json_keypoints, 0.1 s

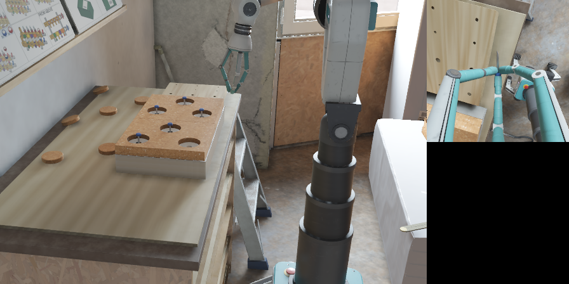R 340 -397 60, 13 10 -99, -95 29 -10, 4, tips 0 -7 199, 7 4 199, -8 5 200. Base. Camera 169 1370 690, 12 -90 -43, -99 -14 1
{"arm": {"points": [324.6, -409.2, 178.4, 351.9, -400.9, 61.2, 329.1, -393.8, 58.8], "thumb": [0.0, -7.3, 199.0], "index": [6.9, 3.8, 199.4], "middle": [-8.5, 5.3, 199.6]}, "base": [0.0, 0.0, 0.000]}

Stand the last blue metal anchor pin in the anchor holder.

{"arm": {"points": [344.6, -437.8, 190.6, 380.4, -401.0, 81.7, 362.8, -391.5, 81.0], "thumb": [0.0, -0.9, 197.0], "index": [-1.0, -0.3, 196.3], "middle": [1.6, -0.6, 195.4]}, "base": [0.0, -0.1, 0.000]}
